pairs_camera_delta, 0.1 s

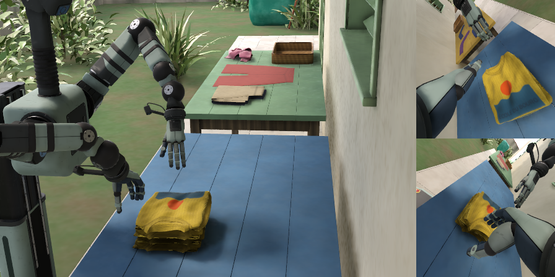R -217 171 1465, 4 94 34, 37 -33 87, 66, tips 12 0 104, 17 79 106, 3 79 105, -10 79 103. L -104 58 1673, 3 89 45, -10 -45 89, 25, tips 47 -87 63, 23 -120 81, 4 -128 86, -14 -119 86. Base. Camera 1640, -4 -94 -34

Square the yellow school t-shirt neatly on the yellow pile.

R: position x=-1 y=+1 z=-7 rotation rx=+0.2 ry=+2.3 rz=+0.9 grip=+14 thumb thumb_x=+0 thumb_y=-10 thumb_z=-1 index index_x=+0 index_y=+9 index_z=-1 middle middle_x=+0 middle_y=+10 middle_z=+0 ring ring_x=+0 ring_y=+9 ring_z=+0 | L: position x=+1 y=-7 z=+15 rotation rx=-1.0 ry=-2.1 rz=-1.0 grip=-1 thumb thumb_x=+0 thumb_y=+0 thumb_z=+0 index index_x=+0 index_y=-1 index_z=+0 middle middle_x=+0 middle_y=+0 middle_z=+1 ring ring_x=+0 ring_y=-3 ring_z=-4 | base forward=+0 left=+0 turn_left=+0.0
